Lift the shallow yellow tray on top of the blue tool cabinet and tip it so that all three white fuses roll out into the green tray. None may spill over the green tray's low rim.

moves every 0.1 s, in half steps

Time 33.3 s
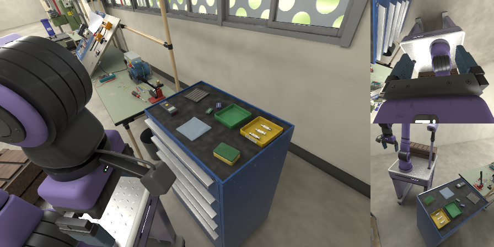C540 R463567286500600500483500401094e360506299

R498498500500500500460
R503502506500500500460
R508506513500502500460
R517514528500504500460
R531524545500506500465
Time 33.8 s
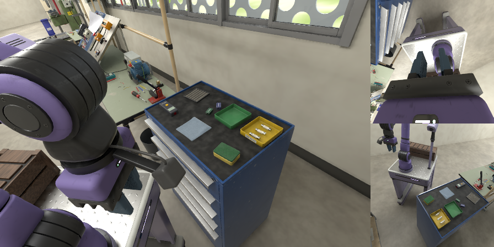C540 R466570290500600500481500402019e362505299

R543532559500508500500
R552540570500510500500
R555542574500510498500
R557542576500510498500
R555542578500510500500
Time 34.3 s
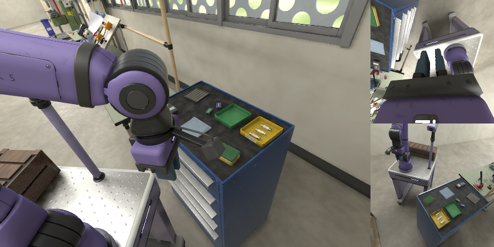C540 R481581309500600499473499404015e379501297

R555542578502510500500
R558542580502510498500
R557542576500510498500
R559544576500510500500
R557544576502510500500
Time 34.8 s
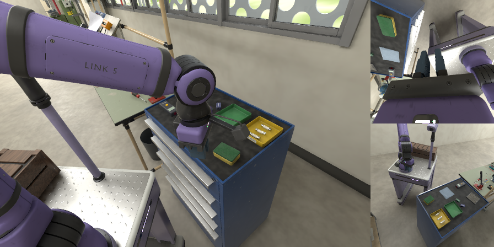C540 R497593330499600500463499407015e405500296

R557544578502510498500
R557544578500512498500
R555544576500512500500
R557546578500512500500
R555544574500510498500
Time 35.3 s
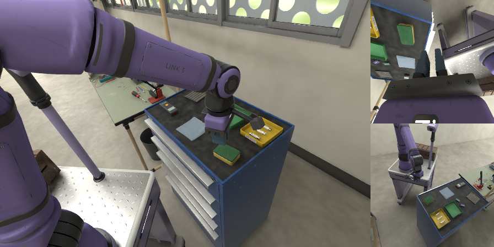C540 R513606351499600499454499411015e434505299

R557546576502512498500
R555546576502512498500
R555546574500512498500
R555548572500512500500
R555552574502514500500
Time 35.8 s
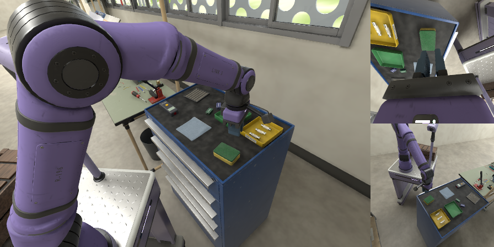C540 R528620372499600500443499418015e458518310

R555550572502514498500
R553550572500516498500
R552554570500516500500
R552558568500518500500
R550560563500520498500
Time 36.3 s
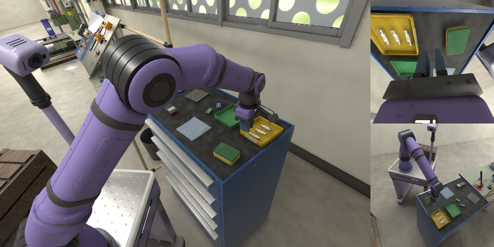C540 R543636392499600499431499428015e475535326

R545564561502520498500
R538562548502520498500
R526554533500520498500
R514538517500518498500
R503524508502512500500
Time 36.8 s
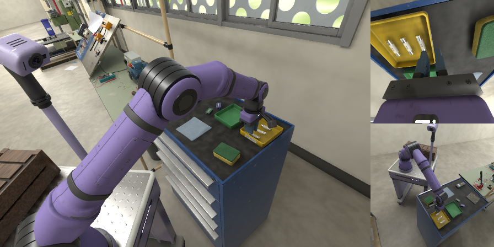C540 R550650402500600500419500441015e483550338

R500510500502506500500
hold
hold
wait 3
R498494496
hold
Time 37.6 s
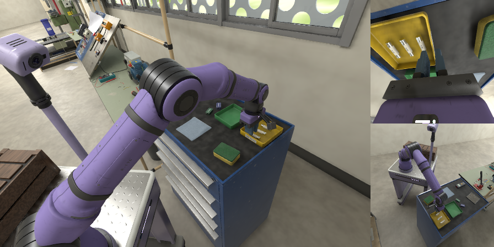C540 R550651402500600500419500442015e483551339

hold
R496500500
R498506498
R500514498
R500526498e512516501
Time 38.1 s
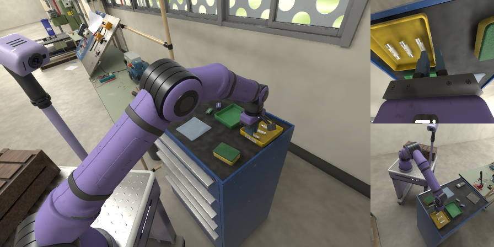C540 R551653401500600500419500442015e484552339

R498536500e514520502
R498534498e511520505
R498526498e509514505
R498518498e506510503
R498510498e504508502
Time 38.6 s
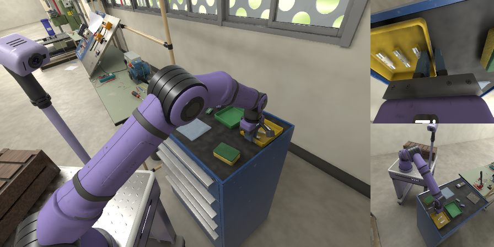C540 R550661401500600500419500442015e486556340

hold
hold
R498496500500500500485
hold
hold
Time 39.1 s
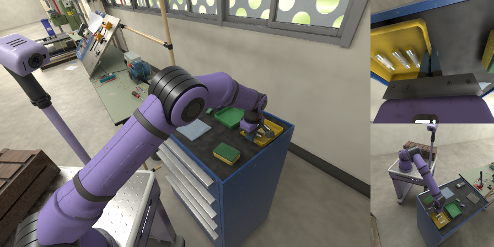C540 R550662401500600500419500442002e486556340

hold
hold
R498490498
R498480498
R498464500
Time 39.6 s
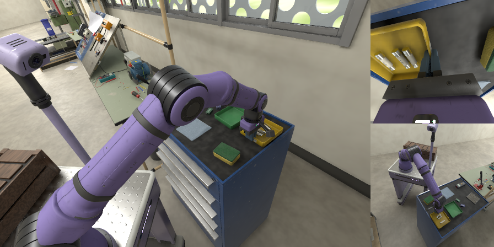C540 R550660401499600500419500442002e486555339

R498454500
R498456498
R498466498
R498478500
R498492500
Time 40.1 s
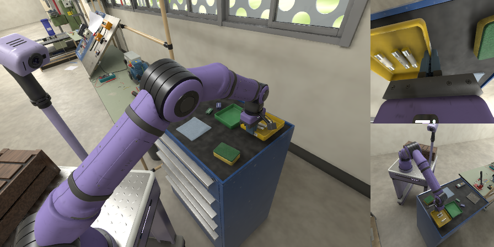C540 R550651401499600500419500442002e483551338

hold
hold
R498494498498496500500
R498490498496490502500
R496486498495480507500
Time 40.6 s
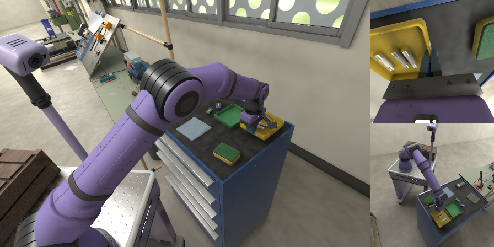C540 R550651401498600498421498439002e484552338

R498482498493472509500
R498478500491468509500
R496476502487468510500
R496476502485466510500
R498476502485466510500
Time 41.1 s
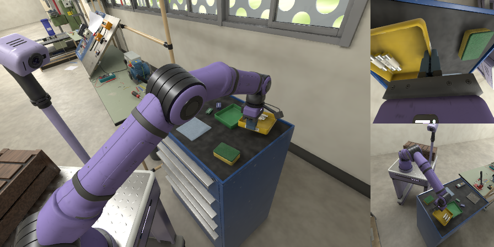C540 R550646402491599486443483420002e485556341

R500476502487468510500
R501476506485466508500
R501476506483466506500
R501476506483468506500
R501476508483468506500
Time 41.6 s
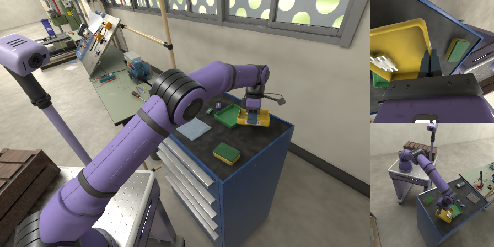C540 R551640403490594468472467410002e485562348

R503476510482468504500
R503474512480468502500
R503476512478470501500
R504476514478470501500
R504476516480468500500
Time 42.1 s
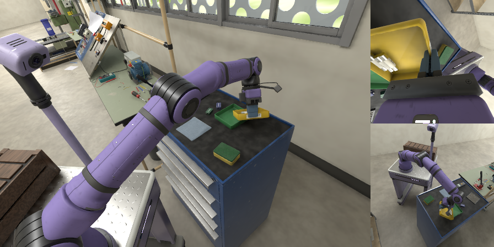C540 R552634406500586449500449414002e482568357

R504476518480470498500
R504474520477470497500
R504476520475470495500
R505476522477472493500
R503476524477472493500
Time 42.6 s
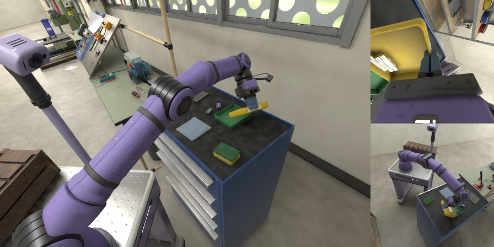C540 R554628412519573434520431430002e477574367

R501478526475472491500
R501480526475472489500
R499480528476474487500
R497480530476476485500
R496484533474476485500e479514525
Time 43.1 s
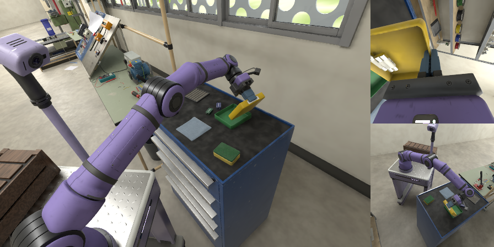C540 R555623420544552427526415455002e470577376

R494484533474478483500
R490486531476480481500
R484488534475482479500
R482488532473482479500
R478492533473484477500
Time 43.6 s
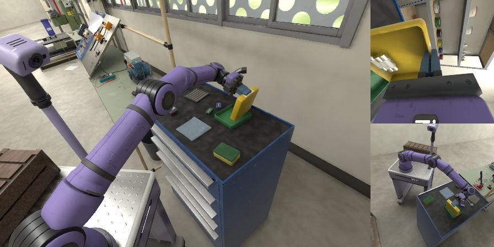C540 R552621429565524428516403482002e462580383

R473492531473488475500
R471494529475492475500
R471496526477492476500
R471494524480494480500
R474496521482498482500
